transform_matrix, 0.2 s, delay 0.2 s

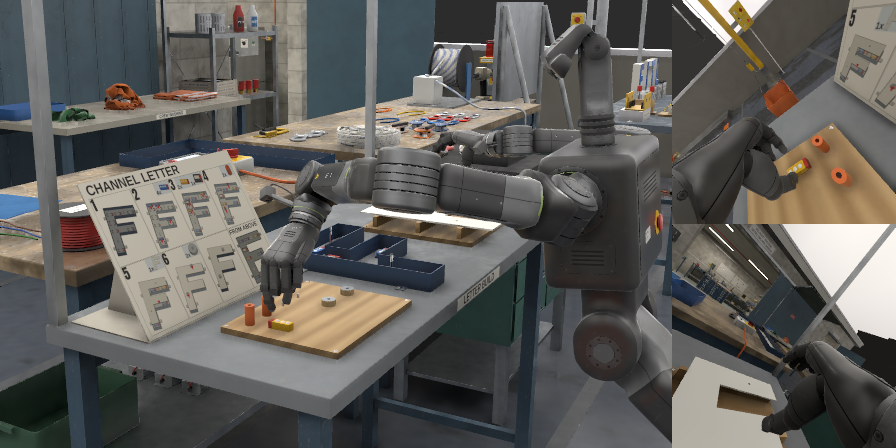R 489 -394 159, 60 -22 -77, 72 -26 64, 86, tips 15 -4 124, 21 98 125, 4 97 125, -12 98 122, -28 98 106. L 472 441 53, 0 5 -100, -1 -100 -5, 19, tips 15 -23 124, 15 -70 125, 7 -44 74, -10 -40 66, -21 -39 59. Base. Camera -293 1635 566, 46 -85 -25, -88 -48 1
right matrix: 0.342 0.722 0.602 0.489 0.940 -0.262 -0.219 -0.394 -0.001 0.641 -0.768 0.159; gripper: 0.086; thumb: 0.015 -0.004 0.124; index: 0.021 0.098 0.125; middle: 0.004 0.097 0.125; ring: -0.012 0.098 0.122; little: -0.028 0.098 0.106
left matrix: 1.000 -0.011 0.005 0.472 -0.011 -0.999 0.050 0.441 0.004 -0.050 -0.999 0.053; gripper: 0.019; thumb: 0.015 -0.023 0.124; index: 0.015 -0.070 0.125; middle: 0.007 -0.044 0.074; ring: -0.010 -0.040 0.066; little: -0.021 -0.039 0.059
base: 0.000 0.000 0.000

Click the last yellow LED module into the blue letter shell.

right matrix: 0.342 0.722 0.602 0.490 0.940 -0.262 -0.219 -0.394 0.000 0.640 -0.768 0.159; gripper: 0.087; index: 0.021 0.097 0.125
left matrix: 1.000 0.009 0.004 0.470 0.009 -0.999 0.050 0.440 0.004 -0.050 -0.999 0.035; gripper: 0.008; thumb: 0.016 -0.028 0.123; index: 0.016 -0.065 0.124
